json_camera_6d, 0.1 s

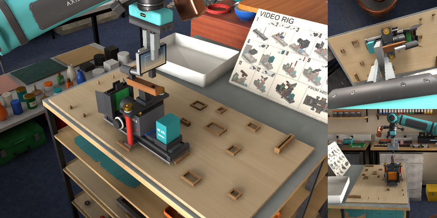R -31 -143 844, 0 82 57, -70 -41 59, 12. Base. Camera 665, -1 -82 -57
{"arm": {"position": [-0.031, -0.143, 0.844], "rotation": [-0.716, 0.401, -0.571, -0.698, -0.406, 0.589], "gripper": 0.012}, "base": [0.000, 0.000, 0.000]}

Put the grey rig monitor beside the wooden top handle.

{"arm": {"position": [-0.027, -0.123, 0.852], "rotation": [-0.716, 0.401, -0.571, -0.698, -0.402, 0.592], "gripper": 0.000}, "base": [0.000, 0.000, 0.000]}
